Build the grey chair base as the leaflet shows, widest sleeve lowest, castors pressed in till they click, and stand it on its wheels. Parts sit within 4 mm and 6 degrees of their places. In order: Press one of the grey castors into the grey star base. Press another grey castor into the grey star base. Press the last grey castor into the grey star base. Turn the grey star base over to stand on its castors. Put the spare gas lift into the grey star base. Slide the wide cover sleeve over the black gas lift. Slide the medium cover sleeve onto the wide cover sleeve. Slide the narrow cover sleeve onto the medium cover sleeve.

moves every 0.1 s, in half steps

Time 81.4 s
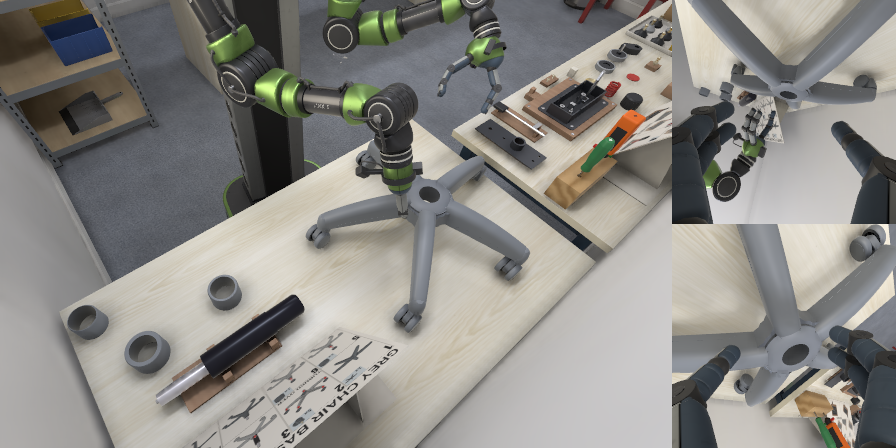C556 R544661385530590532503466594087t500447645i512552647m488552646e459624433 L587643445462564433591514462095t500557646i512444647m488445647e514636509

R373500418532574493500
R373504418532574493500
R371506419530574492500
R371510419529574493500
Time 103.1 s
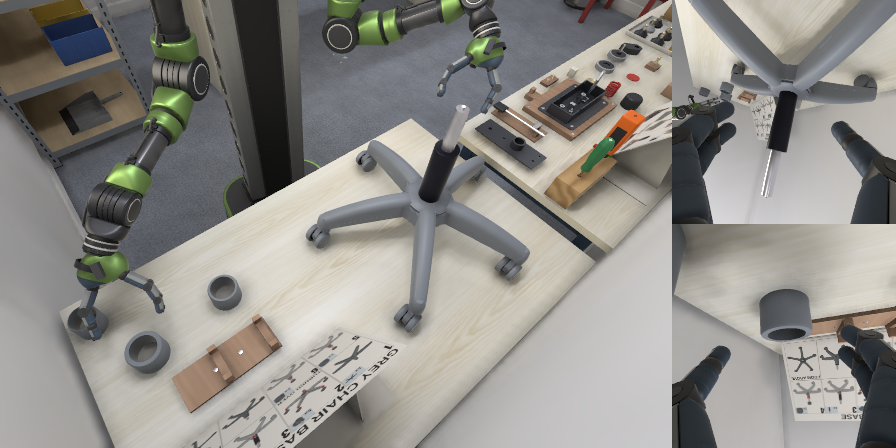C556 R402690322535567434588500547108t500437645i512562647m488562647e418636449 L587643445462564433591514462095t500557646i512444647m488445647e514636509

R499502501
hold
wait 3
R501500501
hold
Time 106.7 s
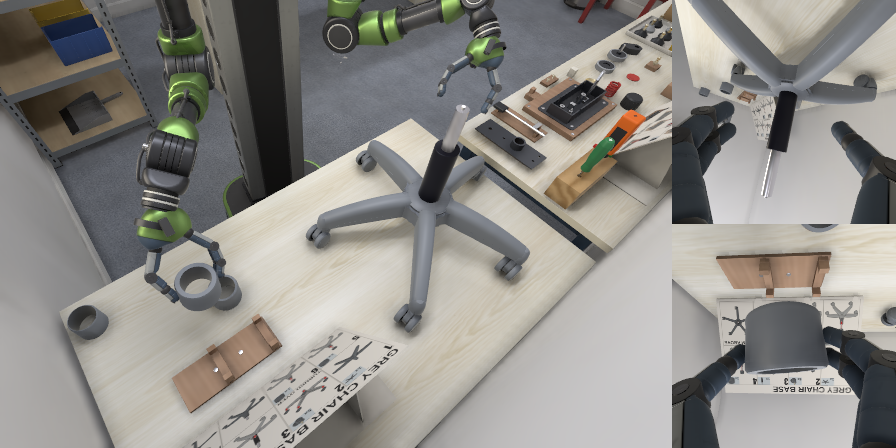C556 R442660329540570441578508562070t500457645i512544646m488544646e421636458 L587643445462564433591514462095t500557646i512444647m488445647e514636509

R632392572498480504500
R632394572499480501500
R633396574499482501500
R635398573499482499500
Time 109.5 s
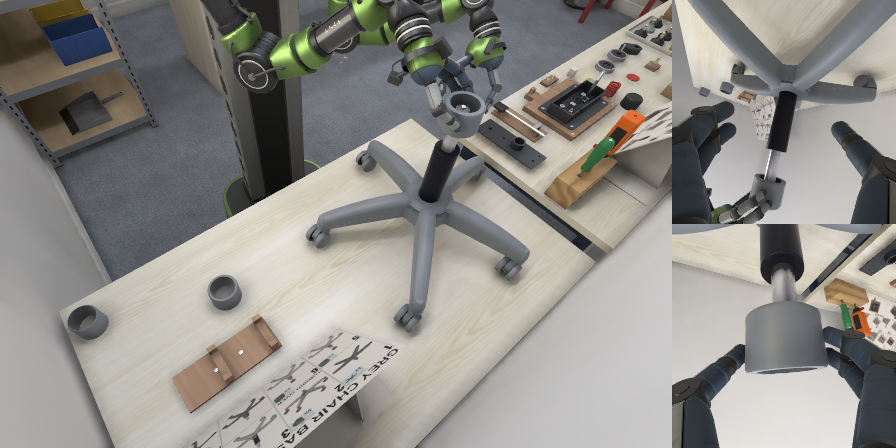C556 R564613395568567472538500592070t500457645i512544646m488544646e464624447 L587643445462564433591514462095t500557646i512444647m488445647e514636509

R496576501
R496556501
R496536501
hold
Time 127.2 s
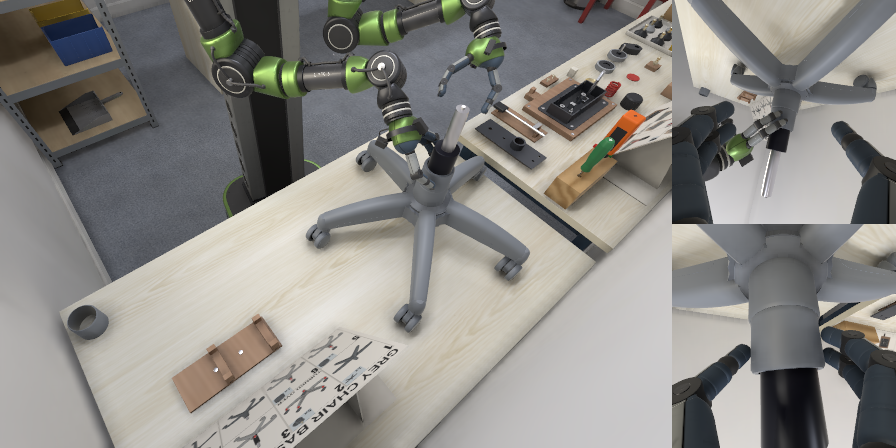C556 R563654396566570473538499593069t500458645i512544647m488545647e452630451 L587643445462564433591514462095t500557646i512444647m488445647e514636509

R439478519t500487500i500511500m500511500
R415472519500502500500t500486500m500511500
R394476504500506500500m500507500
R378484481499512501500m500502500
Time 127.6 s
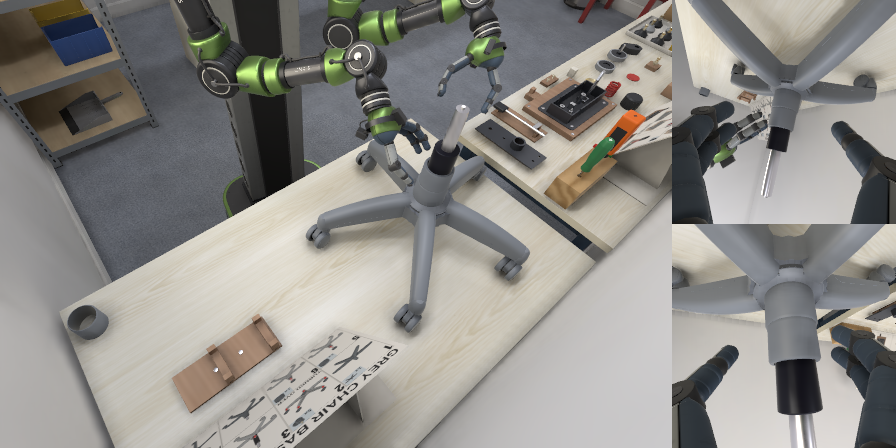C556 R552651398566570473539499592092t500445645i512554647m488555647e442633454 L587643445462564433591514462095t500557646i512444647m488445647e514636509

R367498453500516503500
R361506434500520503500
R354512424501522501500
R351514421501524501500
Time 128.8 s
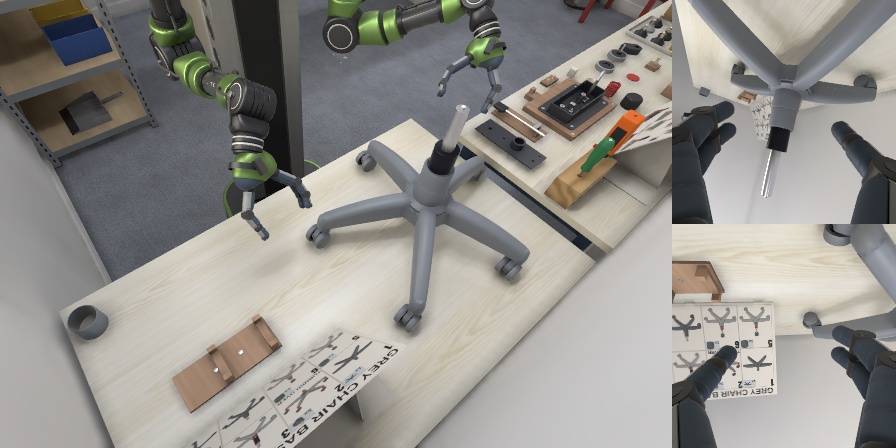C556 R478659364549572451571499570094t500444645i512554647m488555647e413635470 L587643445462564433591514462095t500557646i512444647m488445647e514636509

R343530445497526500500
R341532449499528499500
R343532453499528499500
R341534457497528500500
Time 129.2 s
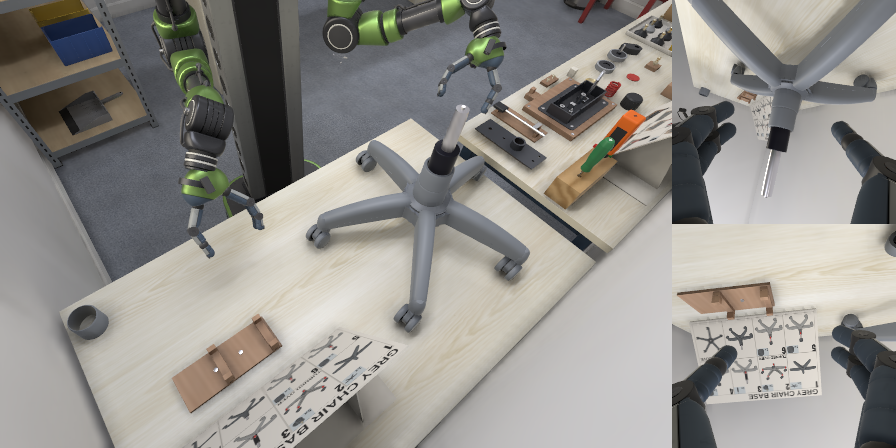C556 R453664355542571444580499559094t500444645i512554647m488555647e414634477 L587643445462564433591514462095t500557646i512444647m488445647e514636509

R341536460497528500500
R341538463497528500500
R338540466497528500500
R337542468497528500500
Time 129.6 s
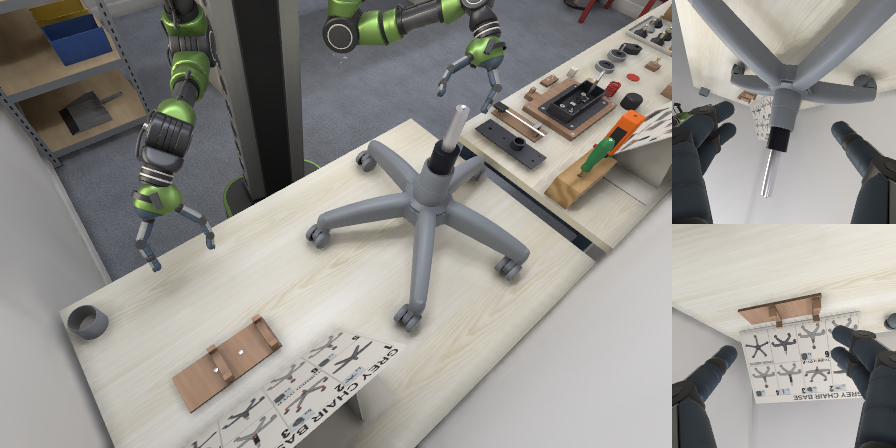C556 R427670349534570438588499547094t500444645i512554647m488555647e419634478 L587643445462564433591514462095t500557646i512444647m488445647e514636509

R339542470497530500500
R339542473496530501500
R337544474496530501500
R338544476496530501500
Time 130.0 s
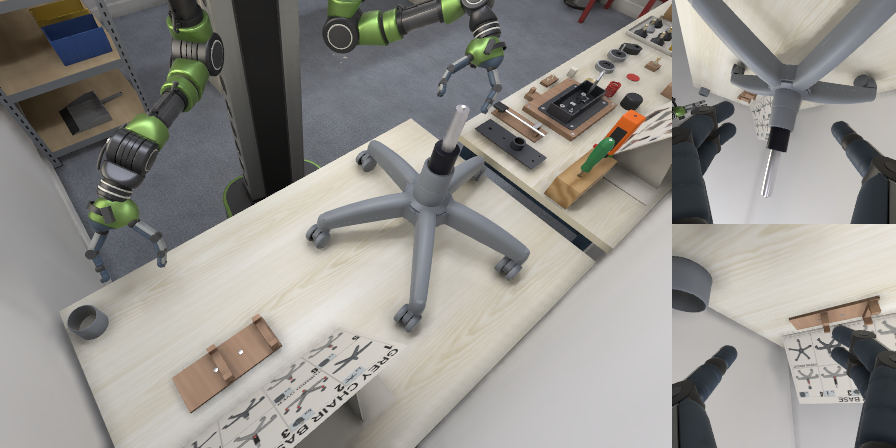C556 R401677344524569432595499532094t500444645i512554647m488555647e423635473 L587643445462564433591514462095t500557646i512444647m488445647e514636509

R340546477496530501500
R347546479496528501500
R366550483496524501500
R394552487497520500500
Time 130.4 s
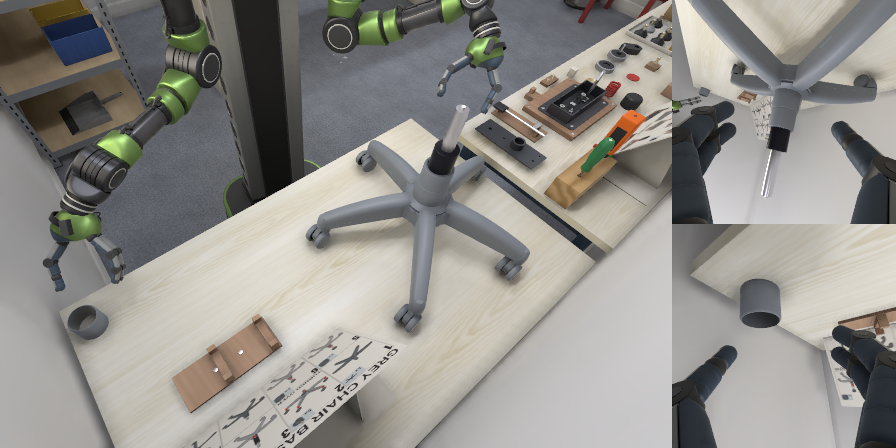C556 R379684341515567428598500519094t500444645i512554647m488555647e422636464 L587643445462564433591514462095t500557646i512444647m488445647e514636509

R434546492
R465536497499508501500
R486522499
hold
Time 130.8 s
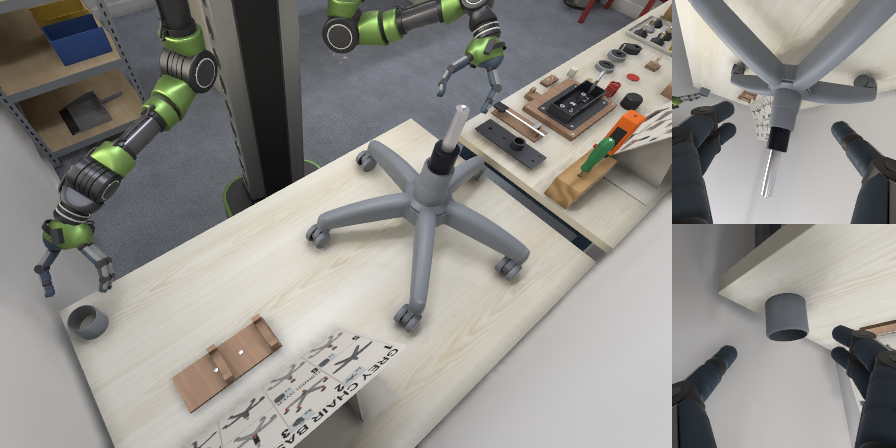C556 R370691340510567426599500514094t500444645i512554647m488555647e420636459 L587643445462564433591514462095t500557646i512444647m488445647e514636509

hold
hold
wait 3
R501500501
hold
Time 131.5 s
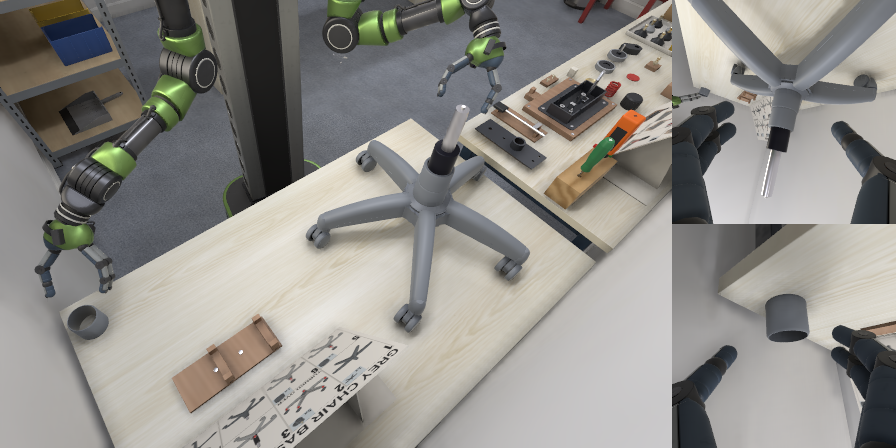C556 R370691340510567426599500513094t500444645i512554647m488555647e420636459 L587643445462564433591514462095t500557646i512444647m488445647e514636509

hold
hold
R500506494t500506501i500496500m500496500
R502516485i500495500
R506532468t500506500i500495500m500495500
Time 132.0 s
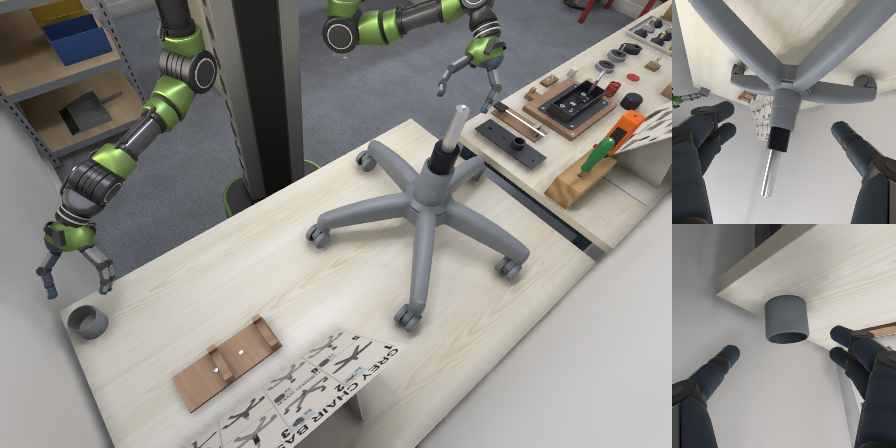C556 R371692339510567426599500513087t500448646i512552647m488552647e420636458 L587643445462564433591514462095t500557646i512444647m488445647e514636509

R510544454t500504500i500495500m500495500
R510550448t500504500i500495500m500495500
R508548449t500505500i500495500m500495500
R506536462t500505500i500495500m500495500
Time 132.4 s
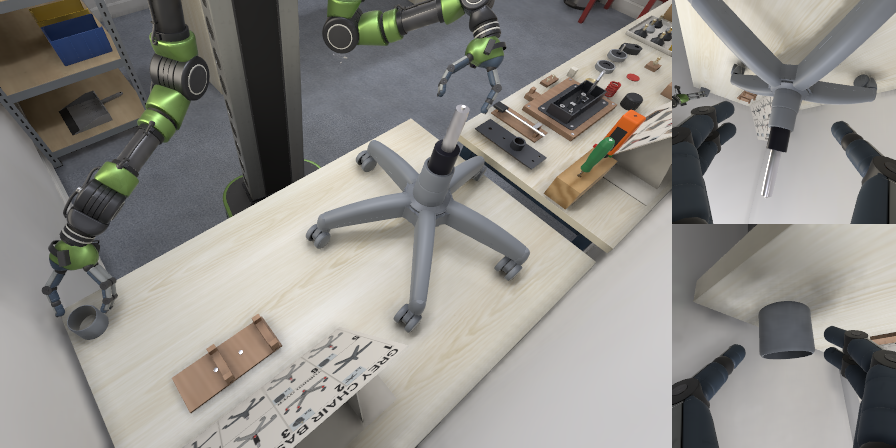C556 R372700331510567426599500513076t500453646i512546646m488547647e416636450 L587643445462564433591514462095t500557646i512444647m488445647e514636509

R504524475t500505500i500495500m500495500
R502512487t500505500i500495500m500495500
Rt500505500i500495500m500495500
Rt500505500i500495500m500495500
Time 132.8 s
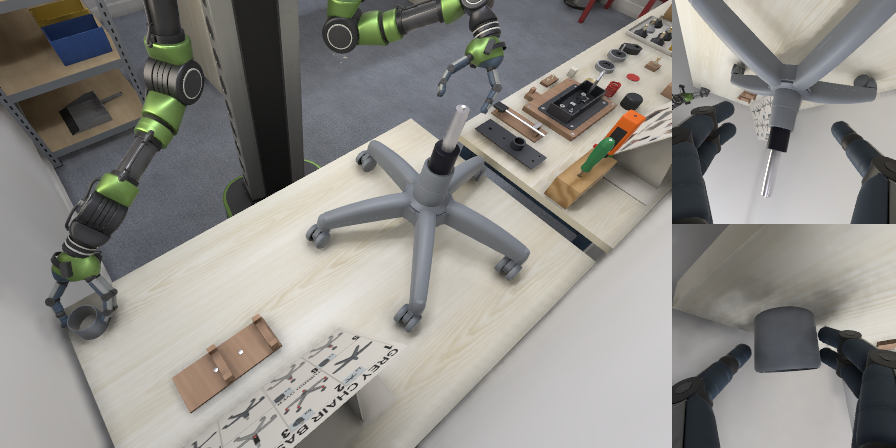C556 R373703328510567426599500513066t500458646i512541646m488542647e415635446 L587642445462564433591514462095t500557646i512444647m488445647e514636509

Rt500505500i500495500m500495500
Rt500505500i500495500m500495500
R500496503t500501500i500499500m500499500
R500482503t500510498i500493499m500493499
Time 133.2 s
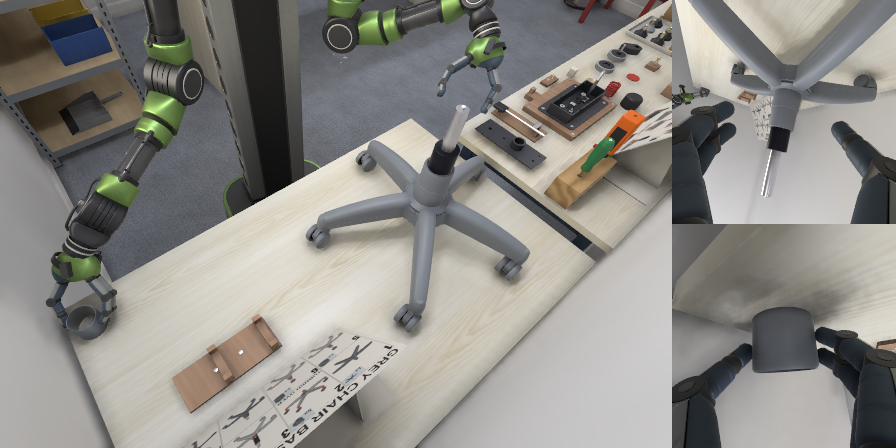C556 R373703327510567426599500513060t500462646i512538647m488538647e415635446 L587643445462564433591514462095t500557646i512444647m488445647e514636509

R503464503t500519496i500486498m500486498
R508436503500498500500t500525493i500481496m500481496
R521414508501496501500i500480496m500480496
R549400518500492503500t500524494i500479496m500479496
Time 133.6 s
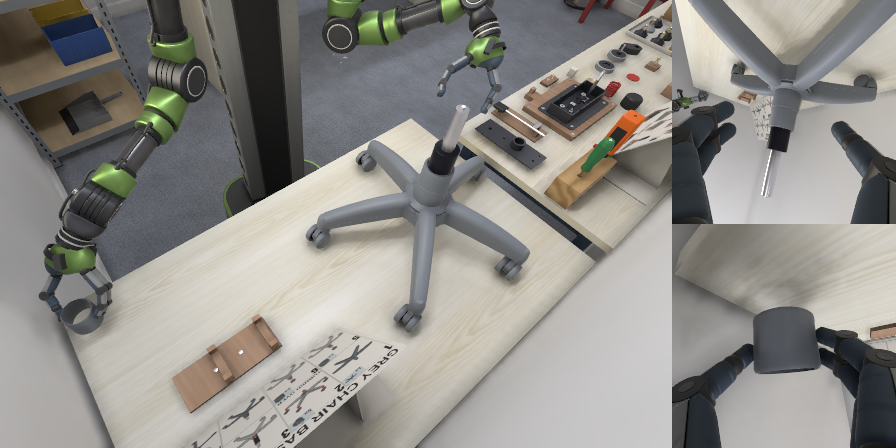C556 R374695328510567426599500514056t500465645i512537646m488538647e416635449 L587642445462564433591514462095t500557646i512444647m488445647e514636509

R578396530501486504500
R608396540501480507500
R628398547500476508500
R637402551500476508500
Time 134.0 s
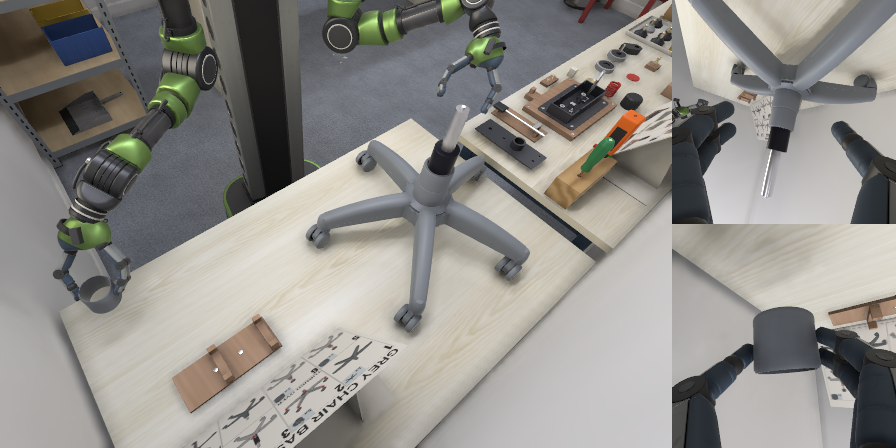C556 R392677334515568428597505524056t500465645i512537646m488538647e421636460 L587643445462564433591514462095t500557646i512444647m488445647e514636509

R642402553500476508500
R642404553500476506500
R643404552500474506500
R643404552498474504500
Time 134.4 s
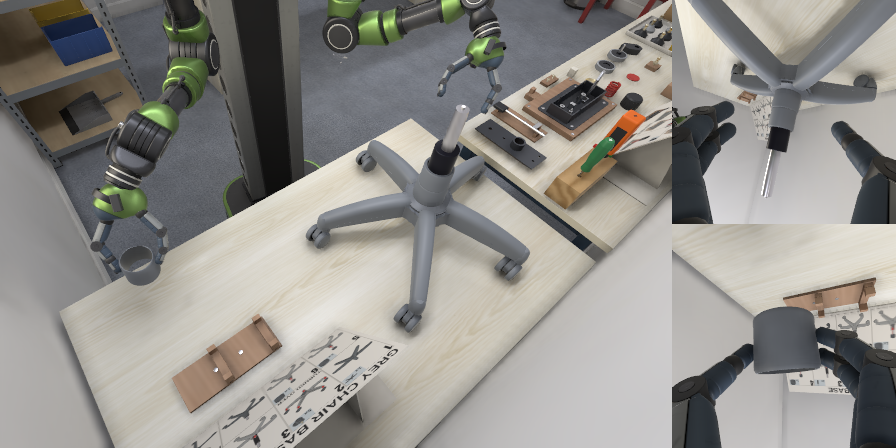C556 R415661342521569431593509537056t500465645i512537646m488538647e421635472 L587643445462564433591514462095t500557646i512444647m488445647e514636509

R643406552498474504500
R644406553497476503500
R644408553499476501500
R646408552499476501500
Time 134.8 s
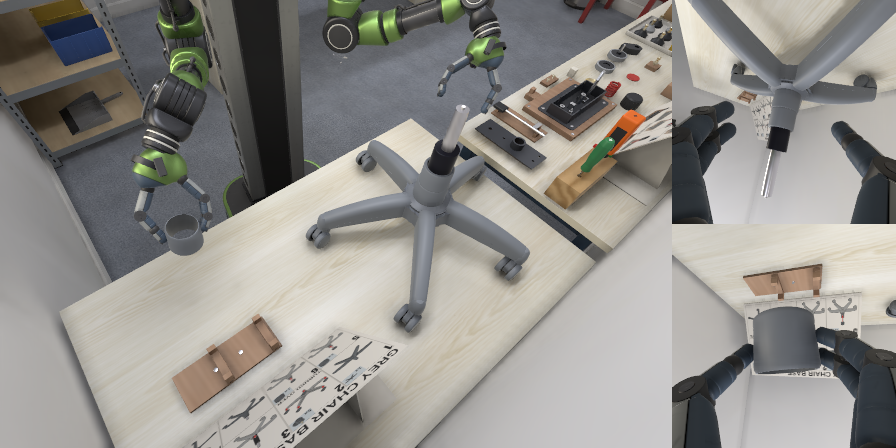C556 R438646351528569433587511549056t500465645i512537646m488538647e417635476 L587643445462564433591514462095t500557646i512444647m488445647e514636509

R646410552499474501500
R649412552499474499500
R649412552500474497500
R650414554500476497500
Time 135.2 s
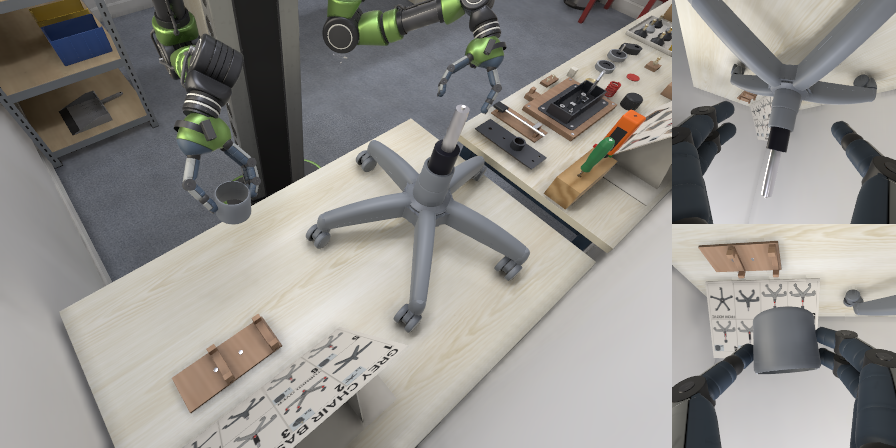C556 R462632359537569437579512560056t500465645i512537646m488538647e414635470 L587643445462564433591514462095t500557646i512444647m488445647e514636509

R650414554500476497500
R650416554502474496500
R650416554500474494500
R653418554502474493500
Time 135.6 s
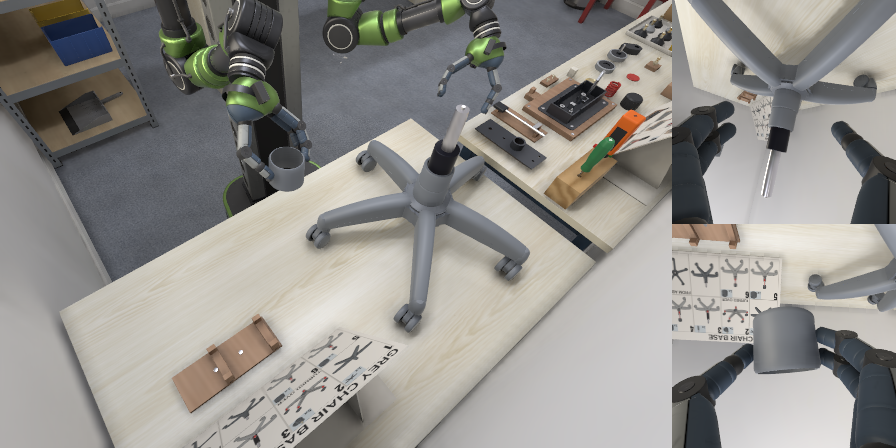C556 R487618368546568443571511570056t500465645i512537646m488538647e422636459 L587643445462564433591514462095t500557646i512444647m488445647e514636509

R651418555503474492500
R651418555505474493500
R651420555506472492500
R651420555507472493500
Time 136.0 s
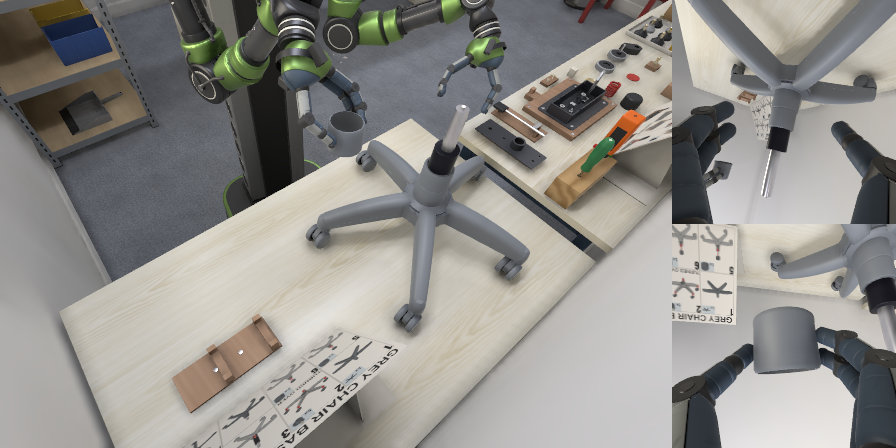C556 R512606377556568452560506580056t500465645i512537646m488538647e439634448 L587643445462564433591514462095t500557646i512444647m488445647e514636509

R651424555507472493500
R650432554507472493500
R647444553507474493500
R644462553504476496500
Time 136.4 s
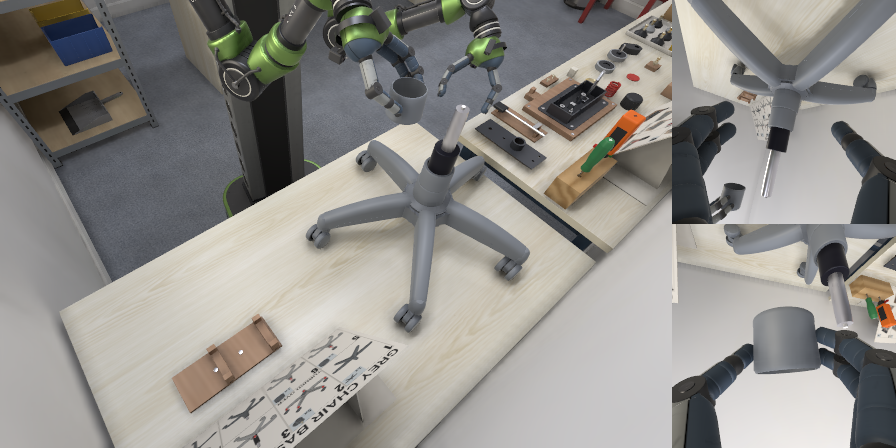C556 R537595385564568464548501588056t500465645i512537646m488538647e458627443 L587643445462564433591514462095t500557646i512444647m488445647e514636509

R639478553502478496500
R626492548500482497500
R610504541500486497500
R582516531
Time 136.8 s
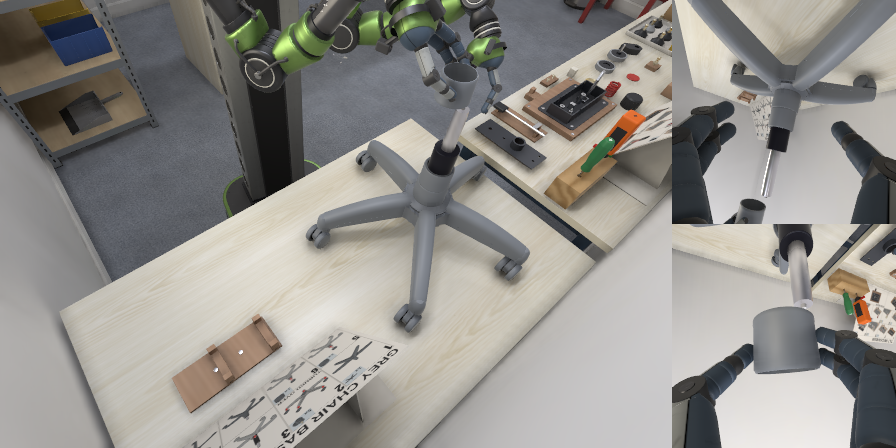C556 R558594393568567471539500592056t500465645i512537646m488538647e470621443 L587643445462564433591514462095t500557646i512444647m488445647e514636509

R558528523
R532542514
R515554508
R504568504
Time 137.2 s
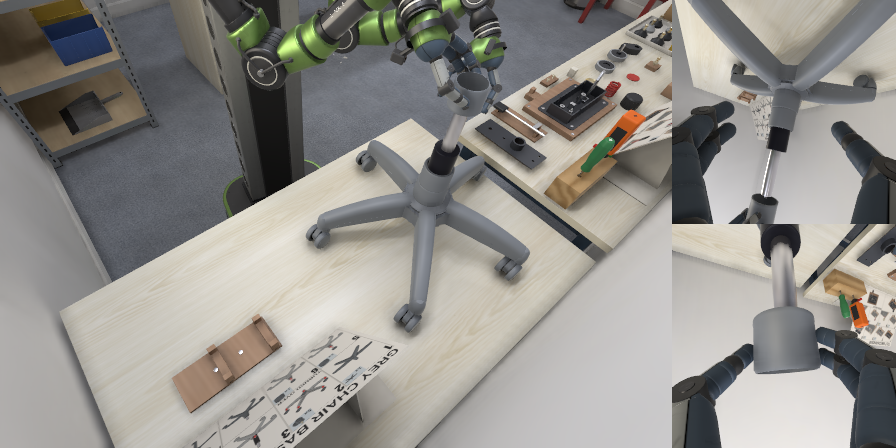C556 R564602395569567471538500592056t500465645i512537646m488538647e471620445 L587643445462564433591514462095t500557646i512444647m488445647e514636509

R500578503
R497588503
R496590501
R496586501
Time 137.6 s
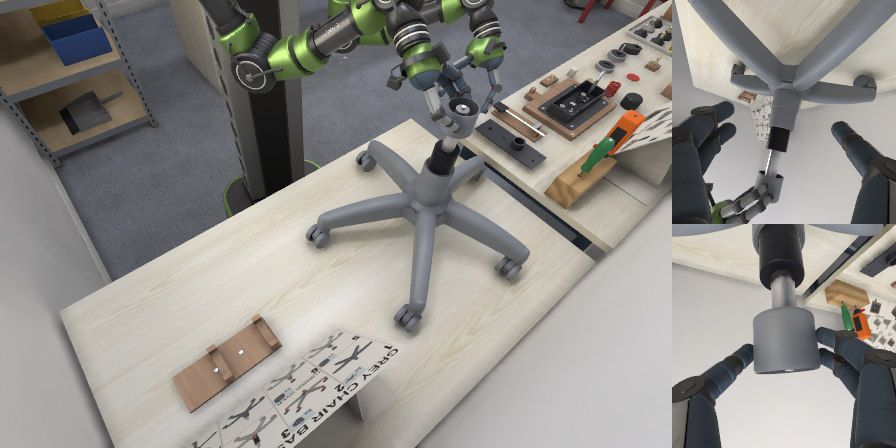C556 R564616395569567471538500592056t500465645i512537646m488538647e464625447 L587643445462564433591514462095t500557646i512444647m488445647e514636509

R496574501
R496554501
R496536501
hold
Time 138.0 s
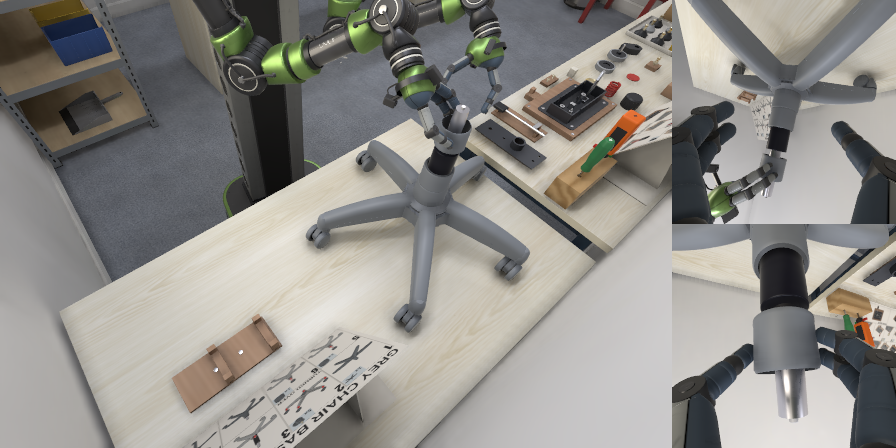C556 R564625395569567471538500592056t500465645i512537646m488538647e459627449 L587643445462564433591514462095t500557646i512444647m488445647e514636509

hold
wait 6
R496496501
hold
hold
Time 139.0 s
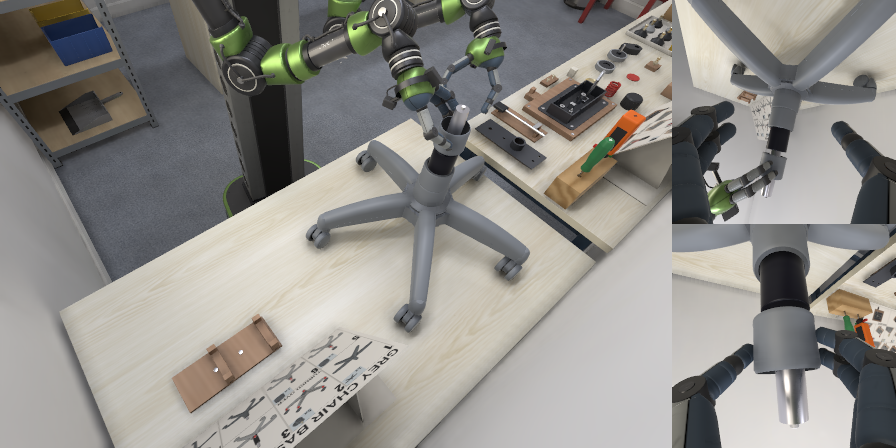C556 R564625395569567472538500592056t500465645i512537646m488538647e459627449 L587643445462564433591514462095t500557646i512444647m488445647e514636509

hold
R499500501
R499502501501500501500
R500502503503500503500
R500504503504500504500
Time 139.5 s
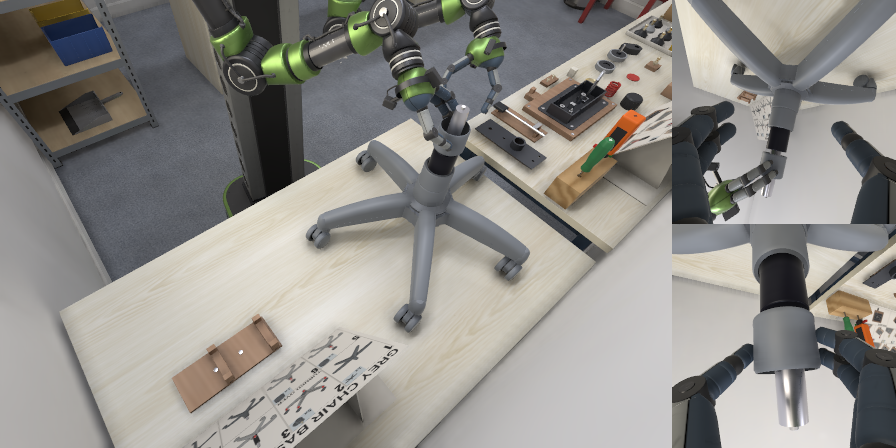C556 R564626395568568472538500592056t500465645i512537646m488538647e459627449 L587643445462564433591514462095t500557646i512444647m488445647e514636509

R501506501
R500510503504500502500
R499514501
R496518501
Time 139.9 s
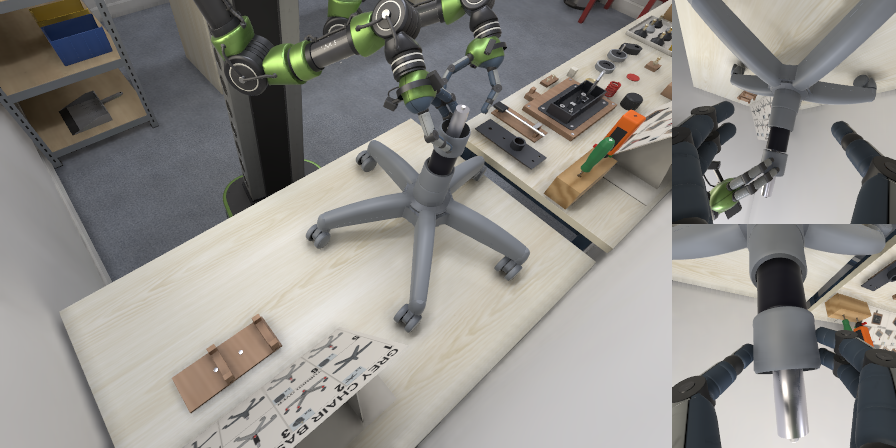C556 R565627396567569473538498592056t500465645i512537646m488538647e460627449 L587643445462564433591514462095t500557646i512444647m488445647e514636509

R496528501
R496538501
R497550500
R497556500
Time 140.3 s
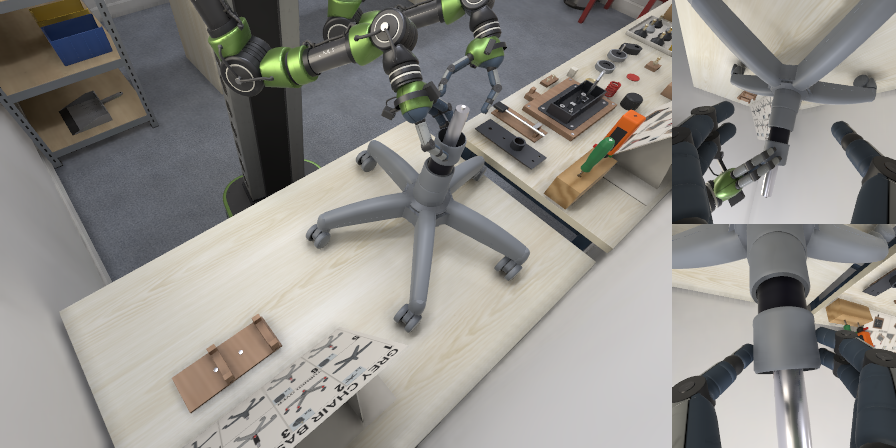C556 R564633396567569474538498592056t500465645i512537646m488538647e457628449 L587643445462564433591514462095t500557646i512444647m488445647e514636509

R497552500
R496542501
R497530503
R497520503
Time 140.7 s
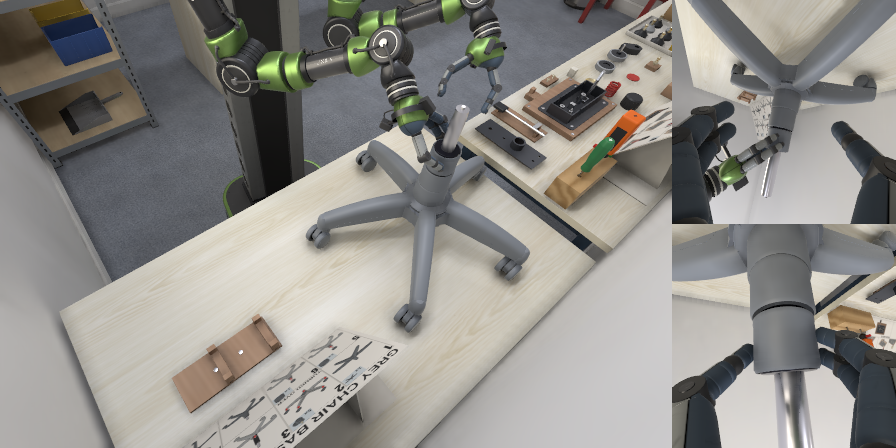C556 R564641395567569473538498592056t500465645i512537646m488538647e455629450 L587643445462564433591514462095t500557646i512444647m488445647e514636509

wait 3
Rt500512498i500489498m500489498
R497500500t500501500i500500501m500500501
Rt500499500i500501500m500501500
R494498503t500498500i500502500m500502500
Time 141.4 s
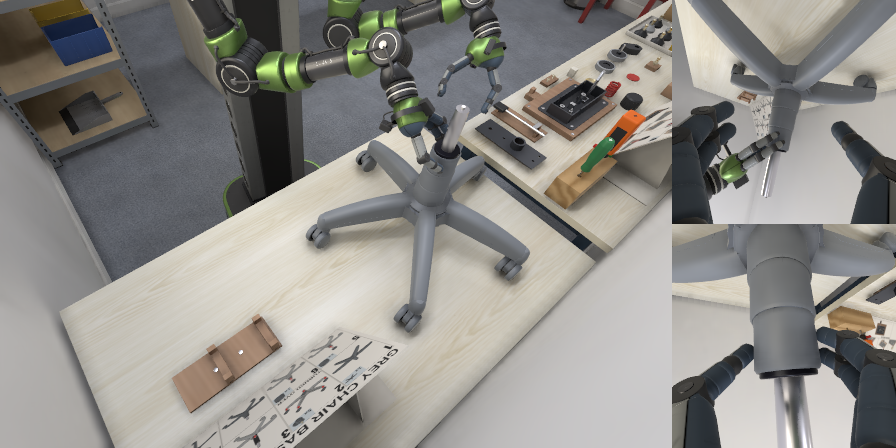C556 R564642396567569473538498592060t500463645i512539647m488540647e455629450 L587643445462564433591514462095t500557646i512444647m488445647e514636509

R484494506t500497500i500503500m500503500
R468488512t500491500i500508500m500507500
R444478521t500484501i500514500m500514500
R422472524i500511500m500510500
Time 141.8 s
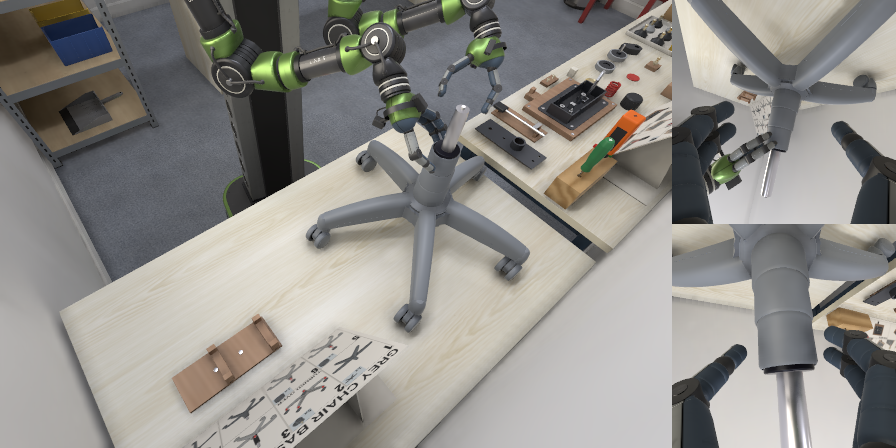C556 R559640397567569474538498592082t500451646i512550647m488550647e452631451 L587643445462564433591514462095t500557646i512444647m488445647e514636509

R406476517t500492500
R401484503
R399496486
R404506473
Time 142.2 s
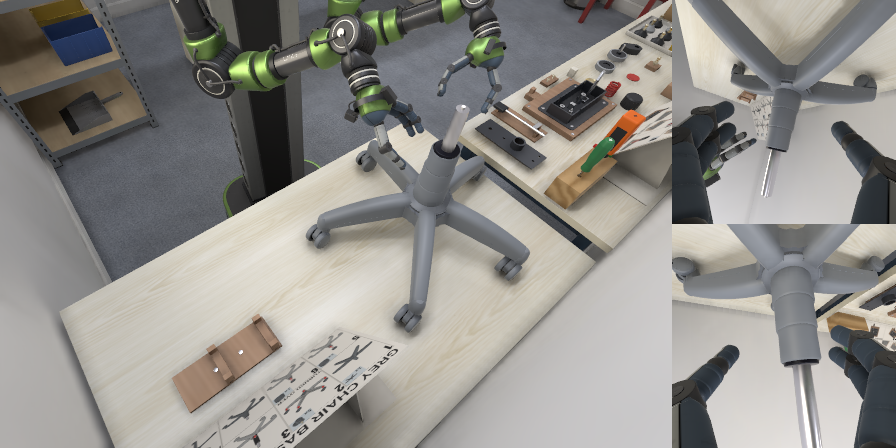C556 R543638398567569474538498592090t500446645i512553647m488552647e440634454 L587643445462564433591514462095t500557646i512444647m488445647e514636509

R421510472
R442508477
R465504488
hold
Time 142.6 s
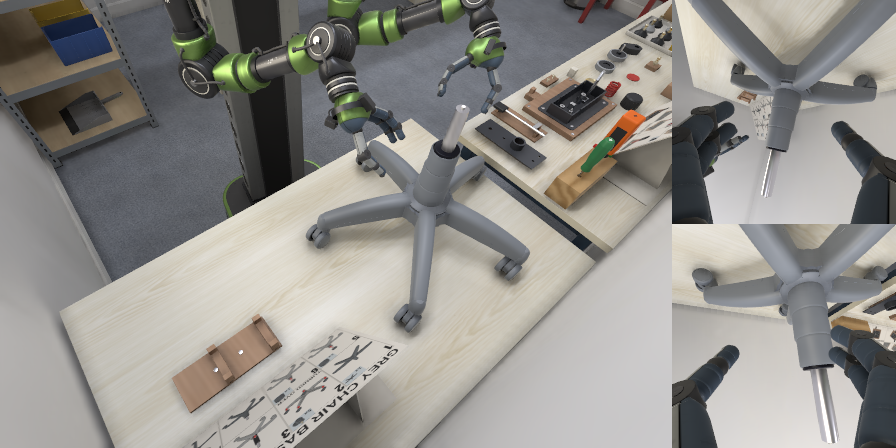C556 R534639394567569474538498592090t500446645i512553647m488552647e431635455 L587643445462564433591514462095t500557646i512444647m488445647e514636509

R492500500
hold
hold
hold
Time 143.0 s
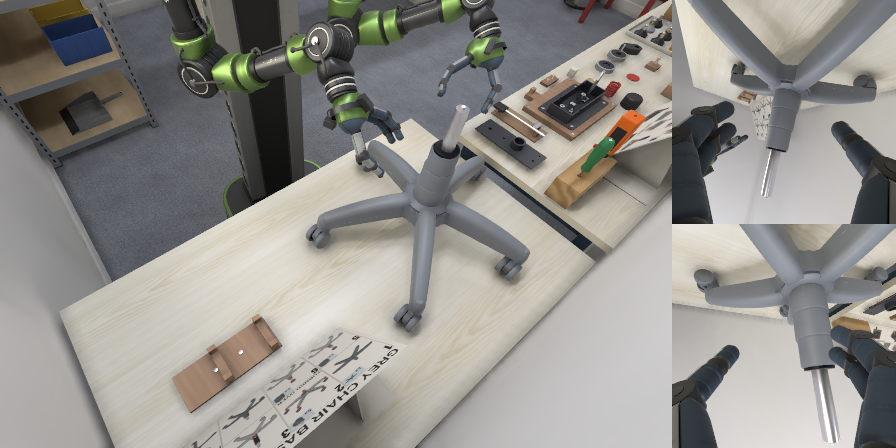C556 R534639394567569474538498592090t500446645i512553647m488552647e431636456 L587643445462564433591514462095t500557646i512444647m488445647e514636509

hold
hold
hold
hold
